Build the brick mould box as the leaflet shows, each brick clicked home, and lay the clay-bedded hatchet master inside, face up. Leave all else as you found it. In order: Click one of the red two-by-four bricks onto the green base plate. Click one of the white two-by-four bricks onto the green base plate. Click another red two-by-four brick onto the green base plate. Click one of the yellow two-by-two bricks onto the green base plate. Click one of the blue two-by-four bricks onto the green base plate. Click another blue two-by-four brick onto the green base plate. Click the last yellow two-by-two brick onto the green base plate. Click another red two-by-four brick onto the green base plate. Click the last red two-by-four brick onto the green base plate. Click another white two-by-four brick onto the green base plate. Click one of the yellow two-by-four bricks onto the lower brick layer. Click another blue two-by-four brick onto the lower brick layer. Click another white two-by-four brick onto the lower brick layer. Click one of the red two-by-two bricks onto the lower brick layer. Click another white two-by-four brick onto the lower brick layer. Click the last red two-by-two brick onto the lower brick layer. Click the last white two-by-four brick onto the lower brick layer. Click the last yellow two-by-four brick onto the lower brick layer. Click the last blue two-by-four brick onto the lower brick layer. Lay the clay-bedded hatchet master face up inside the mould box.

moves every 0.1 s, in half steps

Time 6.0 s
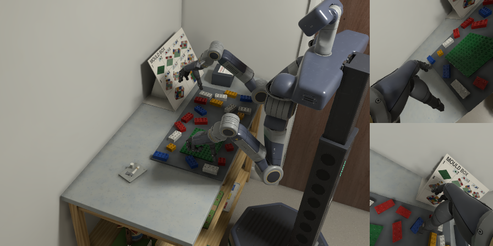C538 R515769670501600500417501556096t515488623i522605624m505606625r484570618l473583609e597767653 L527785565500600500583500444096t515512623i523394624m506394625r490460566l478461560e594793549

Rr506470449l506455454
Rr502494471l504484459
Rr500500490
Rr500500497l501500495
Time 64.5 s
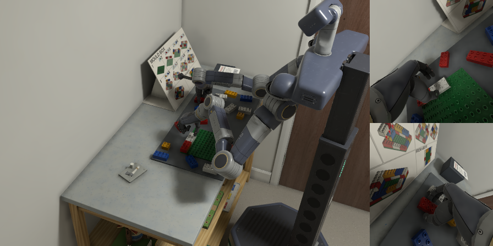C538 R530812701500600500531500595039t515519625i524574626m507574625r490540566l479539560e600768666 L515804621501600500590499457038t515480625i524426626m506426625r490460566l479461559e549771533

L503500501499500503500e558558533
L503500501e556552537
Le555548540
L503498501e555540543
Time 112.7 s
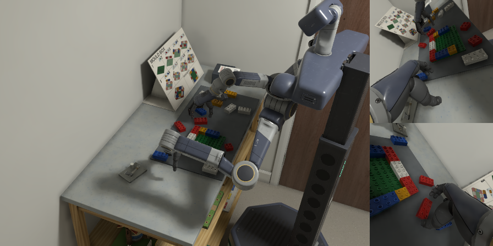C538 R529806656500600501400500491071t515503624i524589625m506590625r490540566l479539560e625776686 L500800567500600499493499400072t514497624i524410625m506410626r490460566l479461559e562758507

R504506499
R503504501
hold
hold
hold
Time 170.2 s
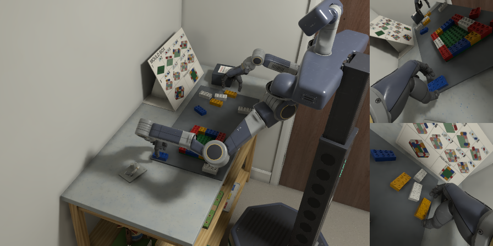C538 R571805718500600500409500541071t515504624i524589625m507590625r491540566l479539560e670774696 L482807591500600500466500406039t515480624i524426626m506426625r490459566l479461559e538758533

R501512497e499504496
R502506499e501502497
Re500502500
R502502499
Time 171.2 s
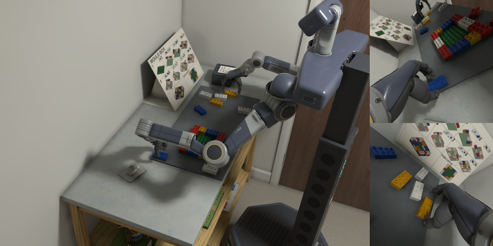C538 R571808718500600501409500542071t515504624i524589625m507590625r491540566l479539560e670776694 L482807591500600500466500406039t515480624i524426626m506426625r490459566l479461559e538758533

R501518497498502501500
R502522499t500504500i500495500m500496500
R503518501t500505500m500495500
R503510501t500505500i500495500m500495500
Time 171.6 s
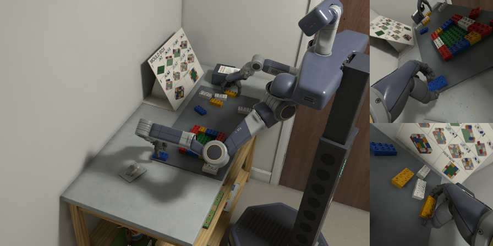C538 R571812717500600500410500543065t515507624i524586625m507587625r491540566l479539560e671778692 L482807590500600500466500406039t515480624i524426626m506426625r490459566l479461559e538758533

Rt500504500i500495500m500495500
R502500499t500499500i500499500m500495500
Rt501505500i500497500m500498500
R502496499t501518499i499492500m499494499r500500498l500500498
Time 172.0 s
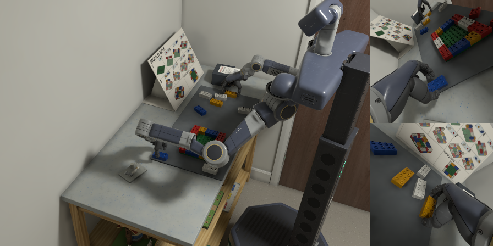C538 R571812717500600500410500543060t515508624i524583625m507583625r491540566l479539560e671778692 L482807590500600500466500406039t515480624i524426626m506426625r490459566l479461559e538758533

R502480499t502530496i499487499m499489498r500500497l501500497
R499458496500498500500t502531494i499485498m500486497
R493440483500488500500t502531494i499483498m500484497r500500497l501501497e491470537
R484432465500476500500r500500497
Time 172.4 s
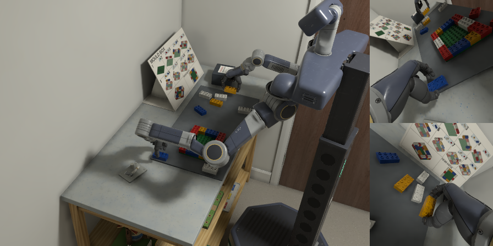C538 R570802715499600500407499537058t515511624i524583625m507583625r491540562l479540556e670774696 L482807590500600500466500406039t515480624i524426626m506426625r490459566l479461559e538758533

R471450442500468500500l500500498
R460476421500464500500t502531494r500500497l500500498
R454492413500462500500
R453498411500462500500r499501497l500501498e450488519
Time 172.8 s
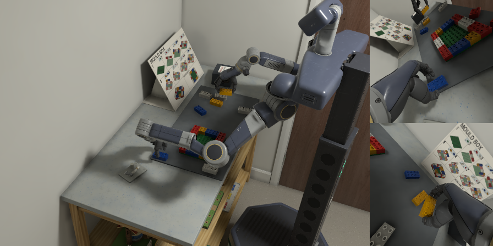C538 R560797698500600500400500509058t515510624i524583625m507583625r491540559l479540553e662770702 L482807590500600500466500406039t515480624i524426626m506426625r490459566l479461559e538758533

R453498411500464500500e444486518
R454498413498464501500e441486513
R454500413498464501500r500501499l500501498e438486508
R456500412501464502500e431486505
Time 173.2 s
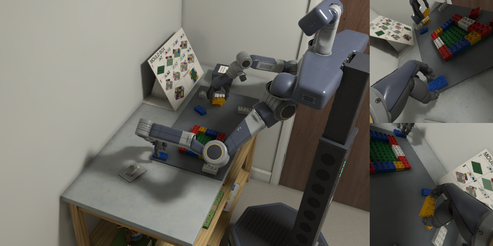C538 R549797678500600500402500481058t515510624i524583625m507583625r490541557l478542551e649767705 L482807590500600500466500406039t515480624i524426626m506426625r490459566l479461559e538758533

R455498410499464503500e428486500
R454498413498464501500r500501499e425482495
R454498413500464500500e421480490
R454498413500462500500e420480484
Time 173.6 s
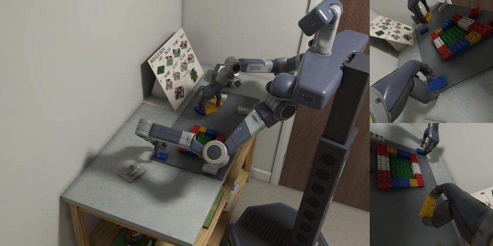C538 R538797658500600500411500454058t515510624i524583625m507583625r490542556l478542551e631763705 L482807590500600500466500406039t515480624i524426626m506426625r490459566l479461559e538758533

R454500413498462501500e421480475
R454500413498464501500e421478468
R457498413499464503500e421476461
R457498413499464503500
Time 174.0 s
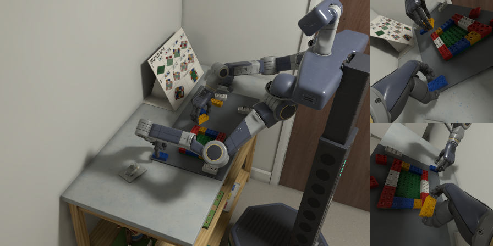C538 R527797639500600500428500431058t515510624i524583625m507583625r490542556l478542551e613758698 L482807590500600500466500406039t515480624i524426626m506426625r490459566l479461559e538758533

R454498413498464501500
R454498413498464501500
R456502416501466502500
R460506421501466502500
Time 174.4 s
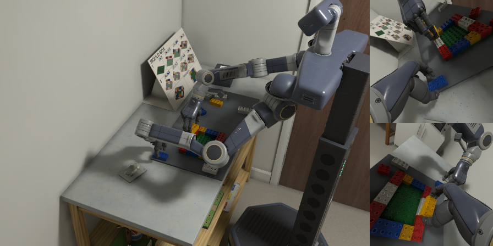C538 R516798619500600500450500414058t515511624i524583625m507583625r490542556l478542551e596752683 L482807590500600500466500406039t515480624i524426626m506426625r490459566l479461559e538758533

R471514438498472501500
R482522462498482501500
R493522486499490503500
R501516497
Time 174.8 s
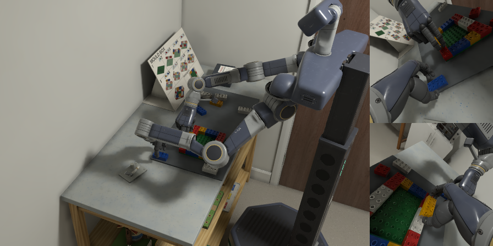C538 R512802612500600499461499408058t515511624i524583625m507583625r490542556l478542551e590750670 L482807590500600500466500406039t515480624i524426626m506426625r490459566l479461559e538758533

R504508502
R504504502
R503500501
hold
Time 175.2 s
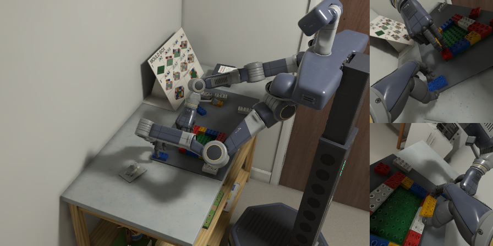C538 R512803612500600499461499408058t515511624i524583625m507583625r490542556l478542551e590751670 L482807590500600500466500406039t515480624i524426626m506426625r490459566l479461559e538758533

hold
hold
R504502502500502500500
R503506505
R502506503
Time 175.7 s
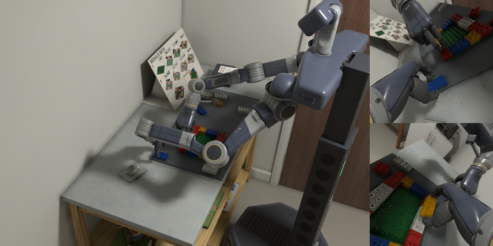C538 R512804612500600499460499408058t515510624i524583625m507583625r490542556l478542551e590751670 L482807590500600500466500406039t515480624i524426626m506426625r490459566l479461559e538758533

R503504501
R502502503
R502500506500500500500
R505500504e497494502
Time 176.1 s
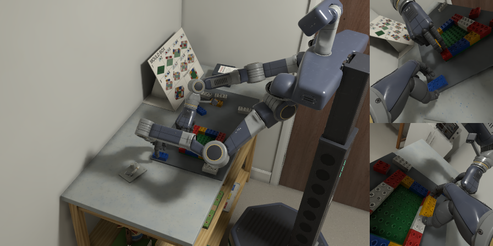C538 R512805613500600499460499408058t515511624i524583625m507583625r490542556l478542551e590752670 L482807590500600500466500406039t515480624i524426626m506426625r490459566l479461559e538758533

R511500498
R506500494
R500502493
R501502497
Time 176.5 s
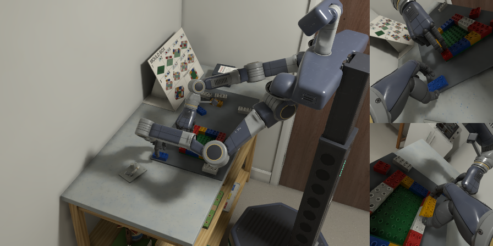C538 R512805612500600499460499408058t515509624i524582625m507582625r490542556l478542551e590751670 L482807591500600500466500406039t515480624i524426626m506426625r490459566l479461559e538758533

R503504501
R504504502
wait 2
R504500502t501517499i499492500m500493499
R504496502t500499500i500499500m500499500
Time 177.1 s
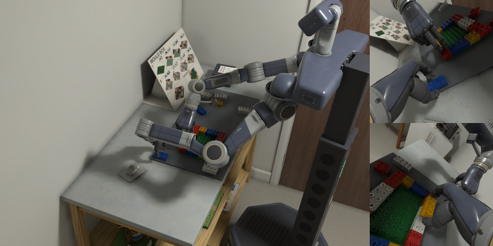C538 R512805612500600499460499408059t515509624i524583626m507583625r490542556l478542551e590751670 L482807590500600500466500406039t515480624i524426626m506426625r490459566l479461559e538758533

R503496501t500498500i500501500m500501500
R503496501t500498500i500502500m500502500
Rt500497500i500504500m500504500
R503494501t500494500i500506500m500506500r500499502l500499501
